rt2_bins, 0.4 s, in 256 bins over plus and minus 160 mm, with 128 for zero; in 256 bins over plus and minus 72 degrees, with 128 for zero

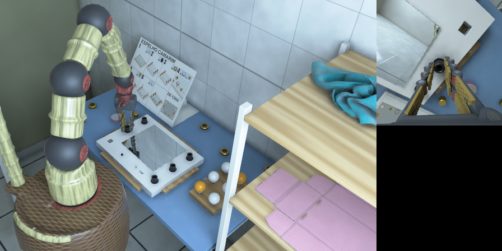R 545 95 62, 1 0 -100, -24 97 0, 23. Base. Camera -645 -665 1307, 70 27 -66, 40 -92 5

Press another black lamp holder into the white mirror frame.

0 128 128 126 128 128 128 226 128 128 128
